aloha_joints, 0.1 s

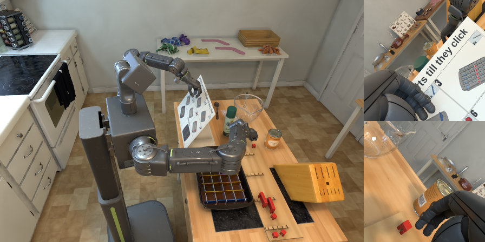R joints 92 23 -106 80 51 -48 67, 667 -47 1008, 15 3 -99, 97 19 15, 25, tips 12 21 105, 20 58 106, 5 58 105, -8 34 55, -18 33 50. L joints 140 74 -122 130 89 -59 33, 442 228 1173, 5 -3 -100, -90 43 -6, 9, tips 13 -29 104, 20 -50 106, 5 -50 105, -8 -33 55, -18 -33 50. Torso joints 781. Base. Camera -1 -769 1894, 27 72 -64, 94 -33 3
[2.439, 1.300, -2.137, 2.273, 1.554, -1.024, 0.570, 0.11, 0.013, -0.029, 0.104, 0.020, -0.050, 0.106, 0.005, -0.050, 0.105, -0.008, -0.033, 0.055, -0.018, -0.033, 0.050, 1.600, 0.393, -1.852, 1.388, 0.893, -0.841, 1.171, 0.31, 0.012, 0.021, 0.105, 0.020, 0.058, 0.106, 0.005, 0.058, 0.105, -0.008, 0.034, 0.055, -0.018, 0.033, 0.050, 0.781, 0.000, 0.000, 0.000]

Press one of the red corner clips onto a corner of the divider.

[2.439, 1.301, -2.138, 2.273, 1.554, -1.023, 0.569, 0.11, 0.013, -0.028, 0.104, 0.020, -0.050, 0.106, 0.005, -0.050, 0.105, -0.008, -0.034, 0.055, -0.018, -0.033, 0.049, 1.576, 0.241, -1.842, 1.169, 0.876, -0.946, 1.284, 0.31, 0.012, 0.020, 0.105, 0.020, 0.058, 0.106, 0.005, 0.058, 0.105, -0.008, 0.034, 0.056, -0.018, 0.033, 0.049, 0.782, 0.000, 0.000, 0.000]
